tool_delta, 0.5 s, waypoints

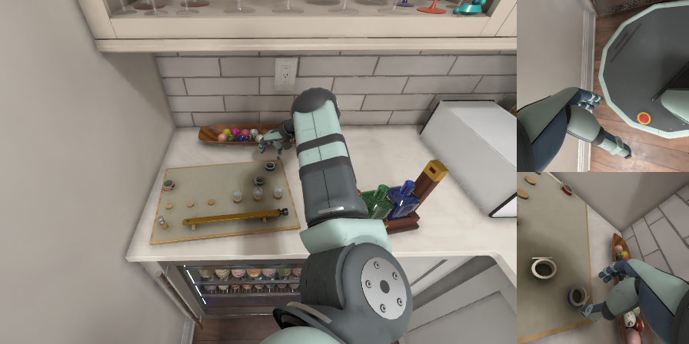R 46 562 648, 0 100 -1, -83 0 55, 55, tips 13 6 104, 20 73 105, 5 74 106, -9 34 55. L -97 1083 -248, 48 79 -37, 63 -61 -49, 81, tips 13 10 103, 18 -89 104, 3 -89 105, -11 -90 102. Base. Head -52 45. Camera 1563, 0 71 70, 100 0 0

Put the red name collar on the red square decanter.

R502499559499500498501t500500500i500499500m500500500r500500500 L500500500 B500500500
